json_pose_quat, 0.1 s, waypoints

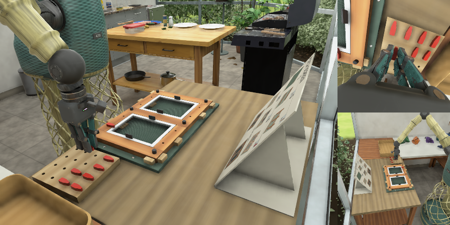R 637 -548 80, 0 0 -100, 1 -100 0, 13. Base. Camera 1161 -937 493, -46 75 -48, 87 49 -5
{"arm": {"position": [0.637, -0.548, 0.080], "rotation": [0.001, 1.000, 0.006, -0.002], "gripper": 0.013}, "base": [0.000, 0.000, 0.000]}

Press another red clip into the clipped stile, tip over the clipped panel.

{"arm": {"position": [0.614, -0.458, 0.084], "rotation": [0.003, 1.000, 0.006, -0.004], "gripper": 0.000}}
